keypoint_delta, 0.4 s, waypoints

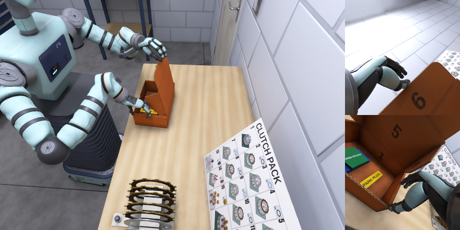R -152 656 549, 3 100 0, 98 -3 -20, 57, tips 12 5 104, 18 75 105, 3 74 105. L -49 436 648, 68 53 -51, -42 85 32, 13, tips 13 -29 104, 18 -54 105, 4 -55 105. Base. Camera 745, -1 77 64, 100 1 0

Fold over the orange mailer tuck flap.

R504510500497498499488503500t501501500i500499501m500500500 L471522505499504501506489496t500509501i500500500m500500500 B500500500
